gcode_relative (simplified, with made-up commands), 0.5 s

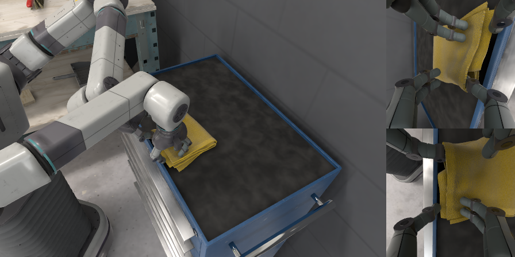R 617 154 991, -7 16 -98, 63 77 8, 36, tips 0 -27 145, 12 26 147, -12 26 147. L 561 228 1014, 54 51 -67, -42 -53 -74, 37, tips 0 28 146, 12 -27 147, -12 -27 147. Camera 789 -274 1605, -17 65 -74, 96 27 3

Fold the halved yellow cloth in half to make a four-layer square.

T1 G91 G1 X4.0 Y4.9 Z-0.7 A3.3 B-2.6 C0.0 S7.9
T1 M100 (thumb) 0.0 15.9 -5.1
T1 M100 (index) 0.0 -12.6 -3.8
T1 M100 (middle) 0.0 -11.8 -3.5
T2 G91 G1 X0.5 Y0.0 Z-0.2 A0.0 B0.0 C0.0 S37.8
